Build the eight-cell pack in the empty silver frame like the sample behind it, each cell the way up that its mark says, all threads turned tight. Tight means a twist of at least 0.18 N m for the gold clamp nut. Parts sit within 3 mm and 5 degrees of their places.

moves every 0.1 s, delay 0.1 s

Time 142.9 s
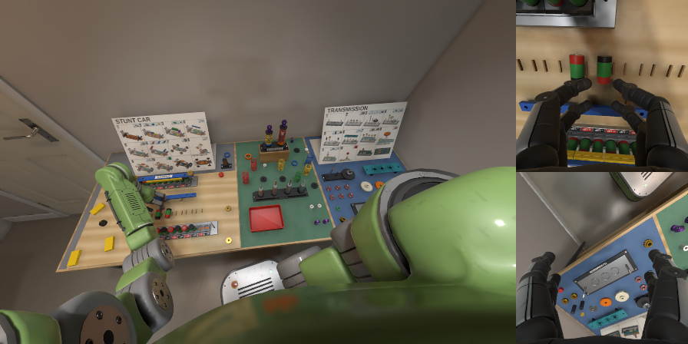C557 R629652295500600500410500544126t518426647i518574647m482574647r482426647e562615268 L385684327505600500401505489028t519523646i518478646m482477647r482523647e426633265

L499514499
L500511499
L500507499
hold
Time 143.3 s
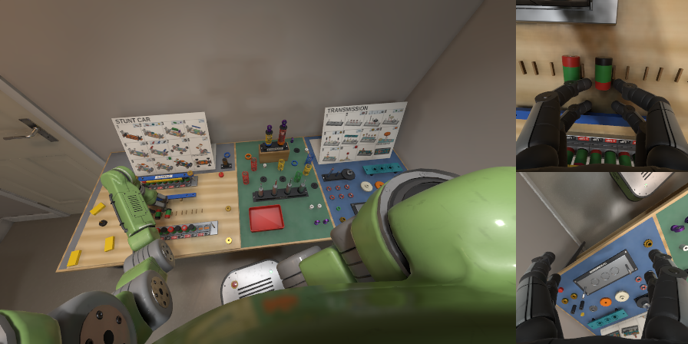C557 R629652295500600500410500544126t518426647i518574647m482574647r482426647e562615268 L385689327505600500401505488028t519523646i518478646m482477647r482523647e426634265

hold
Lt500498500i500502500m500503500r500497500
Lt500495500i500504500m500505500r500495500
Lr500495500
Lt500499500i500501500m500501500r500498500
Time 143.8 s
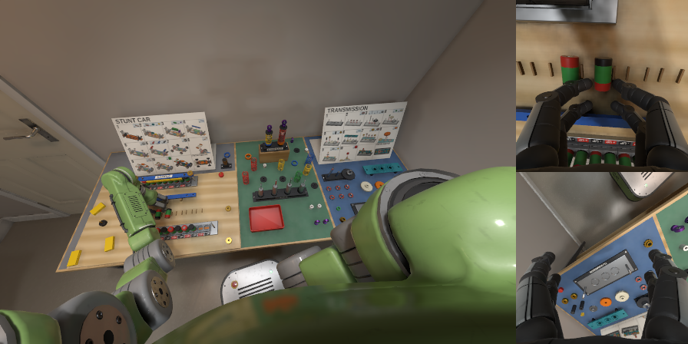C557 R629652295500600500410500544126t518426647i518574647m482574647r482426647e562615268 L385690327505600500401505488025t519521646i518479646m482479647r482521647e426634264

Lt500494498i500509497m500509497r500491497
Lt500489496i500516494m500516494r500484494
Lt500487495i500518493m500518493r500482493
Li500516494r500488495
